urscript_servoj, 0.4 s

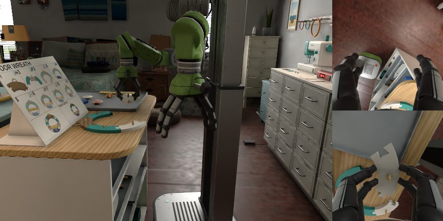R joints -40 -29 72 69 60 -148 -90, 353 33 78, -1 0 -100, -99 -17 1, 46, tips 18 -30 146, 18 32 146, -18 31 146, -18 -30 146. L joints 78 -11 76 49 119 149 -119, 171 619 120, 0 0 -100, 95 33 0, 126, tips 18 74 147, 18 -74 147, -18 -74 147, -18 74 147. Torso joints 765. Base. Camera 297 1309 359, -10 -96 -26, -100 10 1
servoj([-0.6953, -0.5030, 1.2646, 1.1991, 1.0532, -2.5806, -1.5685]) # right
rq_move(162) # right
set_thumb([0.018, -0.030, 0.146]) # right
set_index([0.018, 0.032, 0.146]) # right
set_middle([-0.018, 0.031, 0.146]) # right
set_ring([-0.018, -0.030, 0.146]) # right
servoj([1.3598, -0.1962, 1.3190, 0.8512, 2.0843, 2.5929, -2.0853]) # left
rq_move(0) # left
set_thumb([0.018, 0.074, 0.147]) # left
set_index([0.018, -0.074, 0.147]) # left
set_middle([-0.018, -0.074, 0.147]) # left
set_ring([-0.018, 0.074, 0.147]) # left
set_torso([0.765])
set_base([0.000, 0.000, 0.0000])

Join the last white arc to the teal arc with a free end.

servoj([-0.7395, -0.4225, 1.2009, 1.1966, 1.0792, -2.6117, -2.1645]) # right
rq_move(192) # right
set_thumb([0.018, -0.021, 0.144]) # right
set_index([0.018, 0.016, 0.143]) # right
set_middle([-0.018, 0.016, 0.143]) # right
set_ring([-0.018, -0.016, 0.143]) # right
servoj([1.3600, -0.1961, 1.3173, 0.8521, 2.0853, 2.5917, -2.0845]) # left
set_base([0.000, 0.000, -0.0003])
